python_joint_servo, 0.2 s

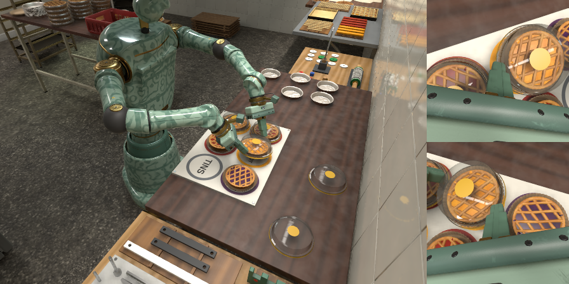R joints 102 49 -94 91 -121 54 4, 680 -226 92, 60 28 -75, 49 -87 8, 0. L joints 105 -8 -106 37 -92 57 -4, 713 -86 79, 42 -37 -83, -56 -82 9, 0. Torso joints 244. Base. Camera 904 -953 790, -33 68 -66, 90 44 0
right.servo_j([1.780, 0.848, -1.649, 1.590, -2.108, 0.945, 0.072])
right.gripper.move(0.000)
left.servo_j([1.835, -0.142, -1.850, 0.648, -1.600, 0.994, -0.062])
left.gripper.move(0.000)
torso.move(0.244)
base.move(0.000, 0.000, 0.000)

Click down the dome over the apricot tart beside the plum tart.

right.servo_j([1.806, 0.832, -1.638, 1.586, -2.092, 0.973, 0.058])
left.servo_j([1.804, -0.159, -1.849, 0.633, -1.603, 0.967, -0.058])
